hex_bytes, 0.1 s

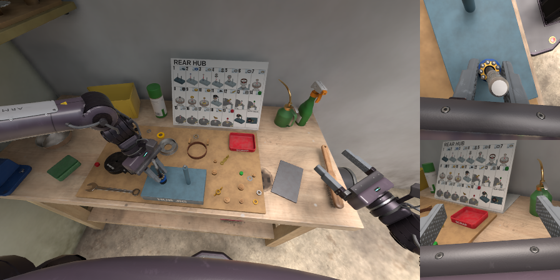R 362 421 261, -45 0 89, 89 0 45, 110. L -173 527 275, 39 90 -20, -44 0 -90, 27. Base. Camera 628, 0 78 63, 100 0 0

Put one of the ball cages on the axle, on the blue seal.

8008008008008008000007F3800816800800800C6F800800800
